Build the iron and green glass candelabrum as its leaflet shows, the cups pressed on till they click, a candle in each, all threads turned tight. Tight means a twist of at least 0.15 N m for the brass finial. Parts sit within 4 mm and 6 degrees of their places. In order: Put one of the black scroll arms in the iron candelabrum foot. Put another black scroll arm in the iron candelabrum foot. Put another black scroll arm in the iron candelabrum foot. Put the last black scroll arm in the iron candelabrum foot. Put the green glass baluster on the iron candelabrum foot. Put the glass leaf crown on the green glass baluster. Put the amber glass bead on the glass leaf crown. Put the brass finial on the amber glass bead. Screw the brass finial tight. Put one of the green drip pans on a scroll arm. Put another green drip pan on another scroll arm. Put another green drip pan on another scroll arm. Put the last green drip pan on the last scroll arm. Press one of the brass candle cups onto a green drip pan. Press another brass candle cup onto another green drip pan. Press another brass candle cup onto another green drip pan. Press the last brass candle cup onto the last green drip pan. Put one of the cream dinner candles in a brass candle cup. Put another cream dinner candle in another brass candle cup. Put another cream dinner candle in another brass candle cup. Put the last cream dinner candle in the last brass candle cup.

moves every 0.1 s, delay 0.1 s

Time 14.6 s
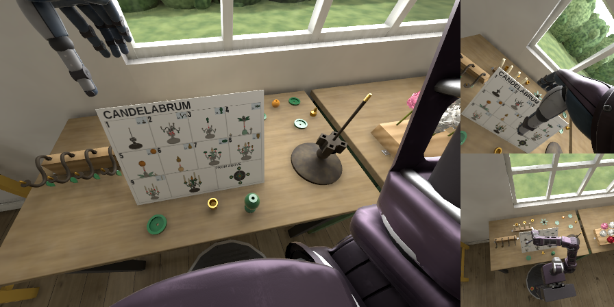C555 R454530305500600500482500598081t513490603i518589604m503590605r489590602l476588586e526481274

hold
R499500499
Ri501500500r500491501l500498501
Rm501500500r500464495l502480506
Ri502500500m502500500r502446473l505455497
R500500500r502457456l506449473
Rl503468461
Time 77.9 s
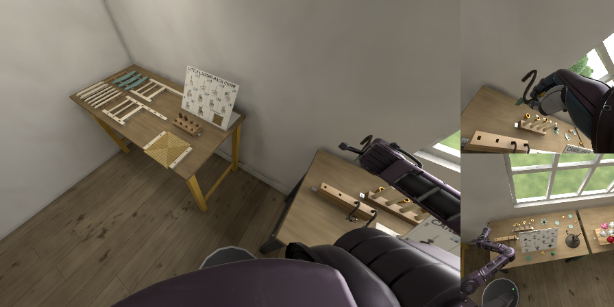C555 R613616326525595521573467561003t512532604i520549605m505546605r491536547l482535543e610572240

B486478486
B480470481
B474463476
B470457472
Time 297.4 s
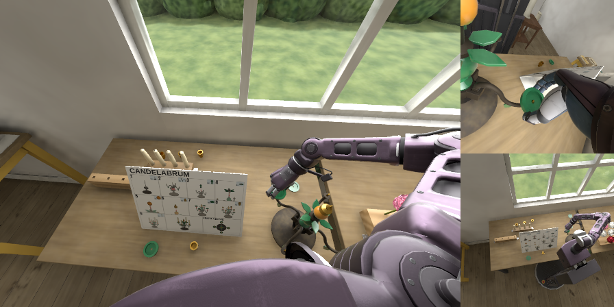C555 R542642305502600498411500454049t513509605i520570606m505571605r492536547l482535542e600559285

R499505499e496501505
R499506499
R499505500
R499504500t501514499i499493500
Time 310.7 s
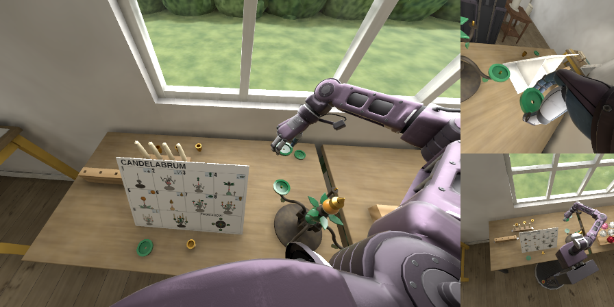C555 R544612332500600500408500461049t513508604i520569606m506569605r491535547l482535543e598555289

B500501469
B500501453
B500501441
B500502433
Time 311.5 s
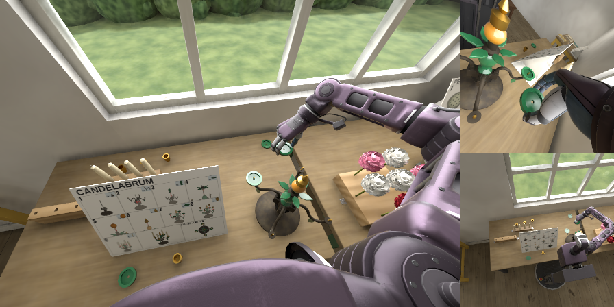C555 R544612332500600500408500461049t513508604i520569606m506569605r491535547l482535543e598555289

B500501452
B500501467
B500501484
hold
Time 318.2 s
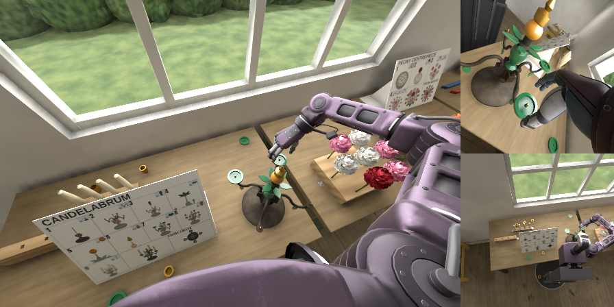C555 R545623332498600496407497462068t512499605i520579605m505580605r492534556l482533550e596561290

R509491517500519500500m500501500
R512492522501526499500
R513493526501533499500
R514495526501536499500
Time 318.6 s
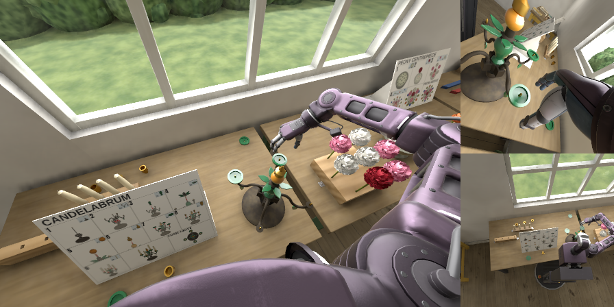C555 R548620338498600497401497483072t513497605i520582605m506581605r492534556l482533550e598560289

R513497525501535500500e507495491
R512498524501532500500e505494494
R511499522501527499500
R510501519501522499500
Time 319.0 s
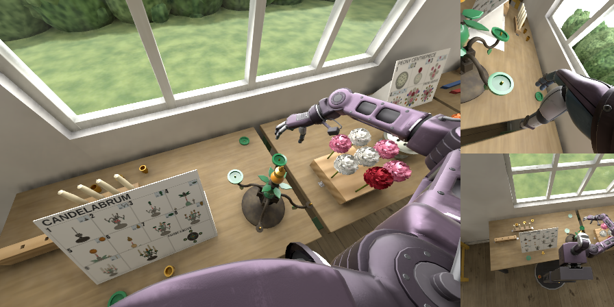C555 R554619349497600499404498529072t513497605i520582605m506581605r492534556l482533550e600558286

R508504515501516499500
R505506510500511500500
R502504505
hold
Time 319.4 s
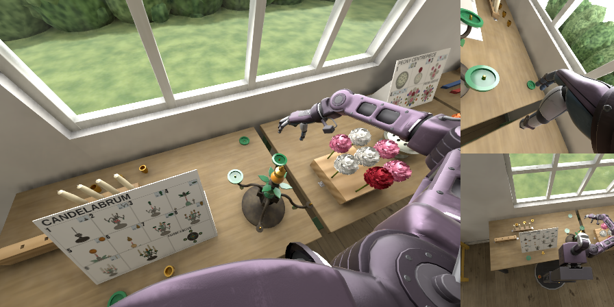C555 R558621355497600499414498551072t513497605i520582605m506581605r492534556l482533550e600558286

hold
hold
B500500504
B500500515
B500499530
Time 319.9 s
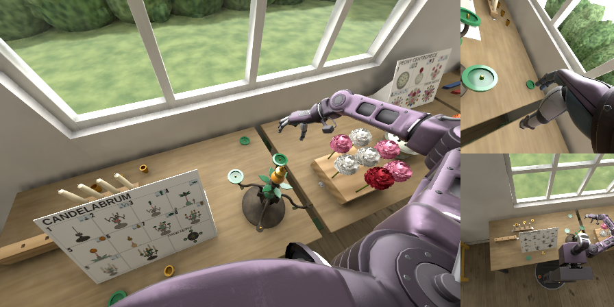C555 R558621355497600499414498552072t513497605i520582605m506581605r492534556l482533550e600558286

B501499546
B501499559
B501499567
B500499572
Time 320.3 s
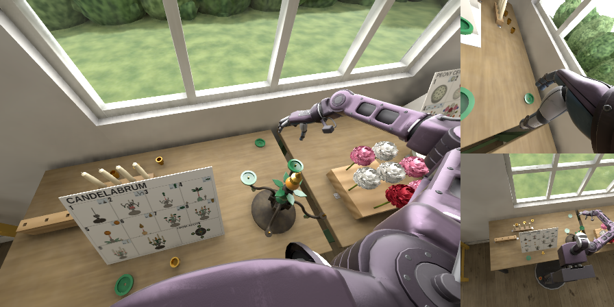C555 R558621355497600499414498552072t513497605i520582605m506581605r492534556l482533550e599558286

B501499573
B501499568
B501498561
B500499550
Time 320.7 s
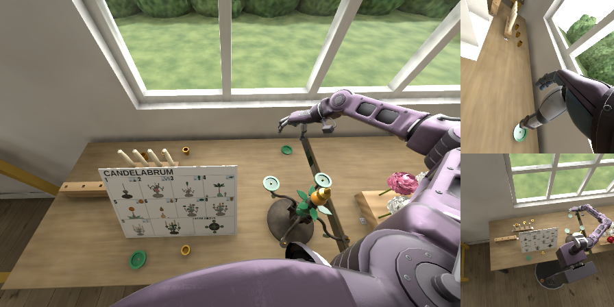C555 R558621355497600499414498552072t513497605i520582605m506581605r492534556l482533550e601558284

B500499535
B500500518
hold
hold
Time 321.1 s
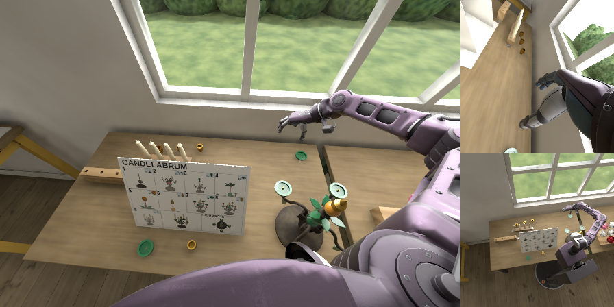C555 R558621355497600499414498552072t513497605i520582605m506581605r492534556l482533550e600558286

hold
hold
hold
R506504501500506500500
R514510503500513500500
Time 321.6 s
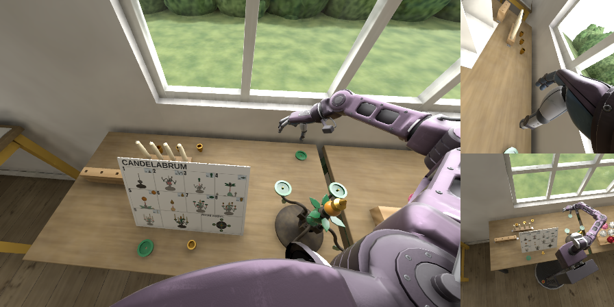C555 R558621355497600499414498552072t513497605i520582605m506581605r492534556l482533550e600558286

R521518505500523499500
R524524507500531499500
R524527507500536499500
R522526506501538499500
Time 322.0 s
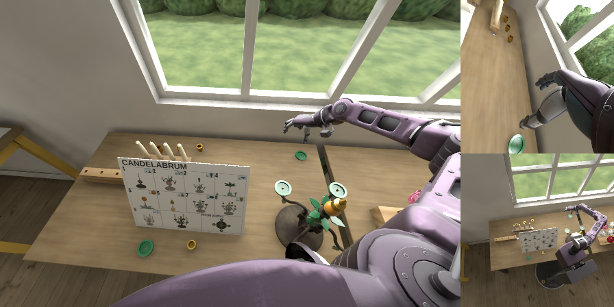C555 R565627358498600499431499572072t513497605i520582605m506581605r492534556l482533550e601559284

R519524505501538499500
R517522505501536499500e499510499
R517523505500537499500e497517500
R519525506500540499500e494520503
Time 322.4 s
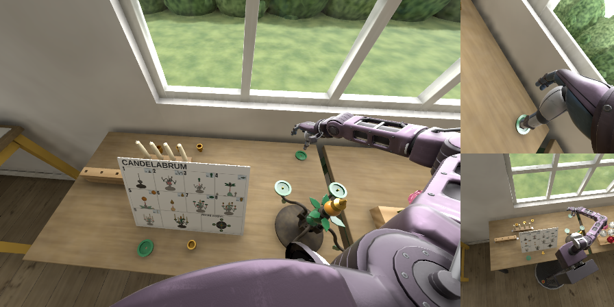C555 R573637360498600500473499596072t513497605i520582605m506581605r492534556l482533550e601560283

R520526507501541499500
R520527507501540498500
R519527506500536498500
R517526505500530499500
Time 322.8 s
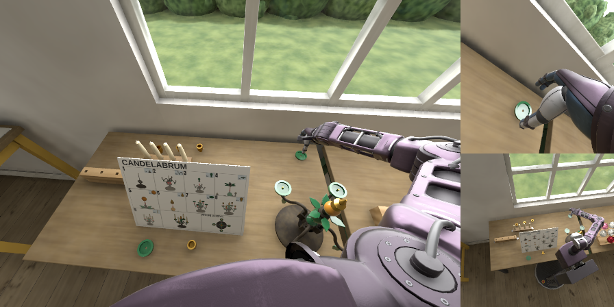C555 R581647362499600500524500597072t513497605i520582605m506581605r492534556l482533550e598568286

R514523504500523499500
R510519502500516499500
R505512501500510499500
R502506500
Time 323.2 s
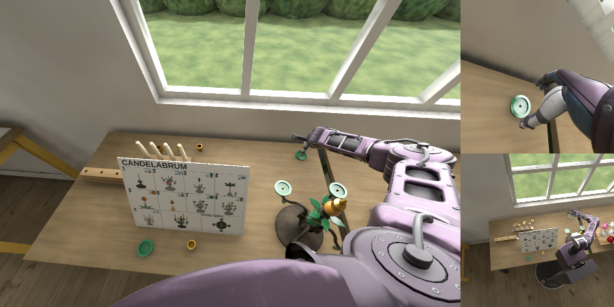C555 R587656364500600500554500584072t513497605i520582605m506581605r492534556l482533550e592575290

R500501500
hold
hold
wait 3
R499508499
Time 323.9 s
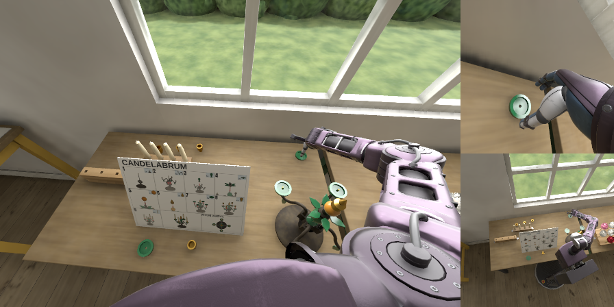C555 R588658364500600500558500582072t513497605i520582605m506581605r492534556l482533550e591576291

R499517500
R499527501
R499529501
R499526500e484515506
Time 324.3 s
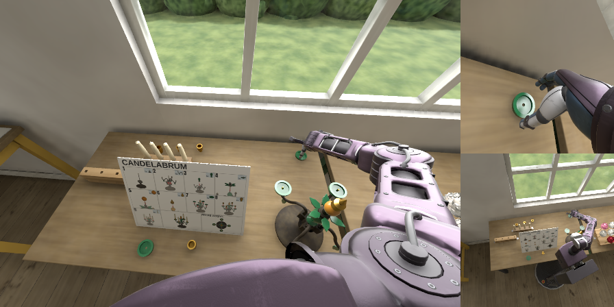C555 R588663365500600500558500582072t513497605i520582605m506581605r492534556l482533550e588580292

R499518499e488510505
R499508499
hold
R500499499
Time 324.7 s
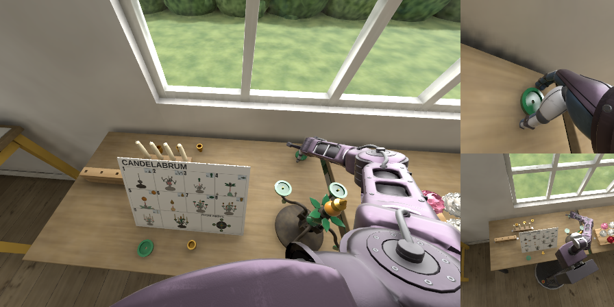C555 R587671365500600500558500582072t513497605i520582605m506581605r492534556l482533550e583584294

hold
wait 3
R500499500
hold
R499499500
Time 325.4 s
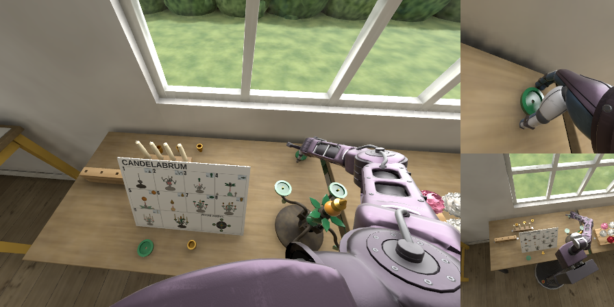C555 R588671365500600500558500582072t513497605i520582605m506581605r492534556l482533550e583584294

hold
hold
Rt500511500i500488500m500488500
hold
Rt500510500i500490500m500490500
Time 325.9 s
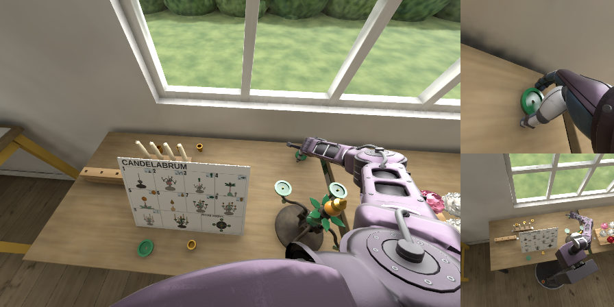C555 R588671365500600500558500582060t513503605i520575606m506575605r492534556l482533550e583585294

Rt500504500i500499500m500498500r500500499
Rt500509499i500497500m500496499r500500498l500500498
Rt500515499i499494500m500494499l501500498
Rm500493499r500500498
Rt501515498i499491499m500490498r500500498l501501498
Rr500500498
Rr500500498l500500498
Ri499493500m500492499r500500498l500500498
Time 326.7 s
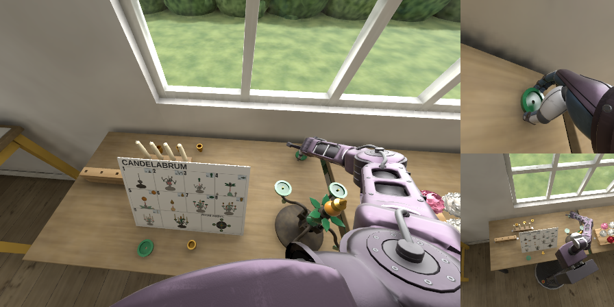C555 R588671365500600500558500582048t513508604i520569605m505570605r492534552l483534547e583584294

R499497499t500513499i500495500m500493499r500500498
R497489498500498500500t500512499m500494499r500500498l500500498
R494478496500495500500t500510499r500500498
R484465491500486500500i499496499r500501498l500501499
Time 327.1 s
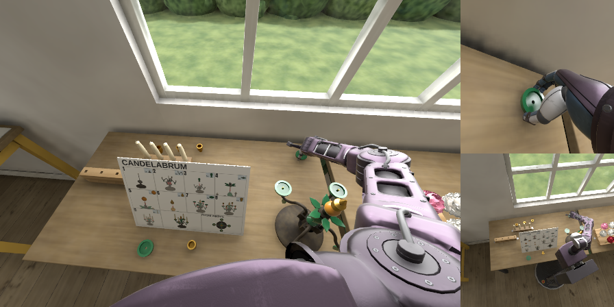C555 R587669365500600500557500583049t513508604i520569605m505570605r492534550l482534544e584584293

R474455484500477500500l500501499
R466450480500467500500i499496500
R463450478500462500500
R463453479500459501500r500501499l500501499
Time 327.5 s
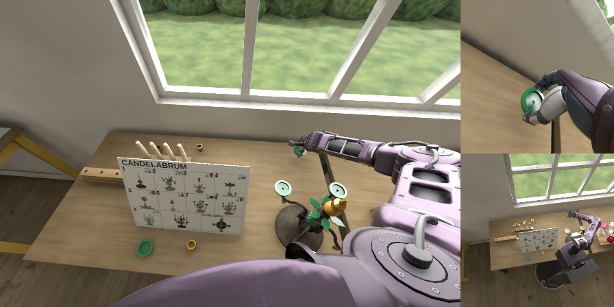C555 R577653359501600500527499596049t513508604i520569605m505570605r492535548l482534543e595573287

R464456480499459501500
R466459481499458501500t500512499i500495499
R466460481499458500500e509477491
R465459481500458501500e507479493
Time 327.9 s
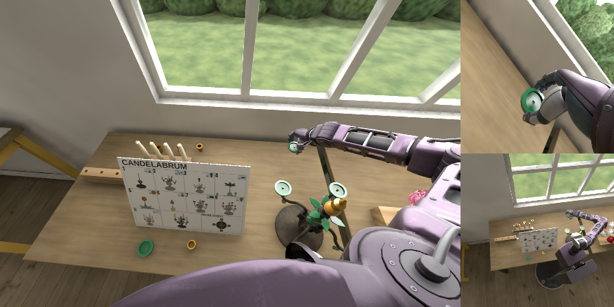C555 R564636352501600500474500596049t513508604i520569605m505570605r492536547l482535542e603563280

R463458480500459501500
R462458480499460501500
R461458479499463500500t501511499i499496500r499501500
R464462481499469500500
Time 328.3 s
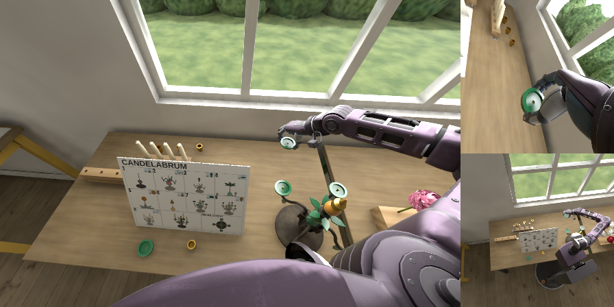C555 R551620345501600500429500570049t513508604i520569605m506570605r492536547l482535542e605556278

R468468483500476501500
R475478487500484501500
R482487491499490500500
R490494495499495500500
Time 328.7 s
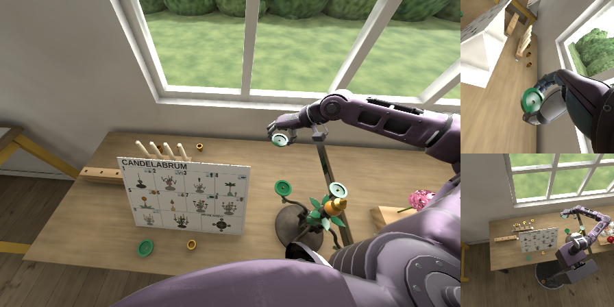C555 R541610339500600501412500547049t513508604i520569605m505570605r491536547l482535542e604554280

hold
hold
hold
hold
hold
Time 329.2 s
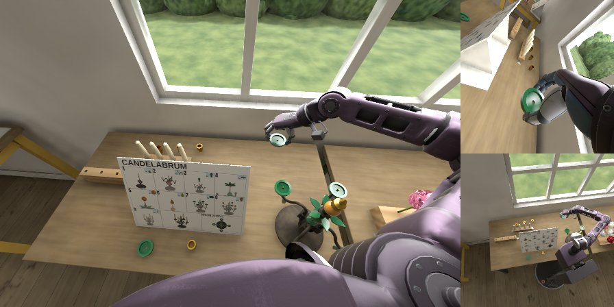C555 R539609338500600500410500544049t513508604i520569605m505570605r491536547l482535542e603553281

R498500499
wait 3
B498502498
B494508493
B487517484
B481526475
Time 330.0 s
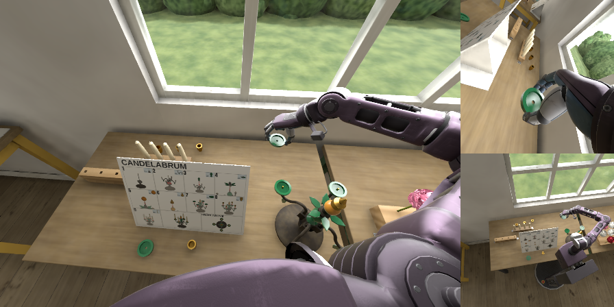C555 R538609338500600500410500545049t513508604i520569605m505570605r491536547l482535542e602553280

B474534467
B469541461
B465548456
B462552451
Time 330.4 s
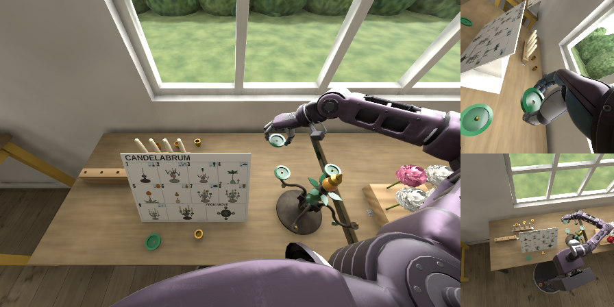C555 R538609338500600500410500544049t513508604i520569605m505570605r491536547l482535542e603553280

B461555448
B460555448
B460556448
B462553450
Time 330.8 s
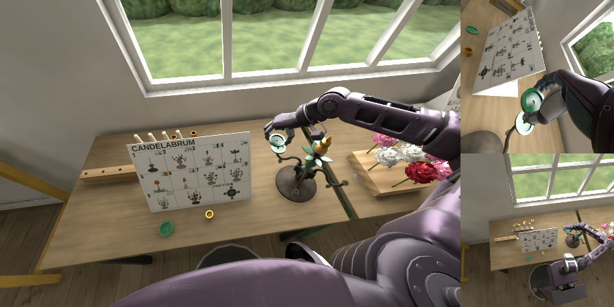C555 R538609338500600500410500545049t513508604i520569605m505570605r491536547l482535542e601553276

B464550453
B467545458
B471538464
B478529471
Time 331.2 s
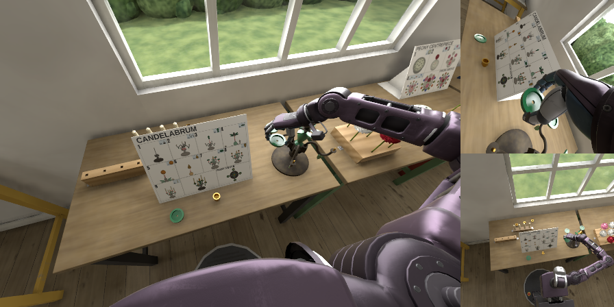C555 R539609338500600500410500545049t513508604i520569605m505570605r491536547l482535542e603553281

Rt499511499 B484521479
B491513488
hold
hold
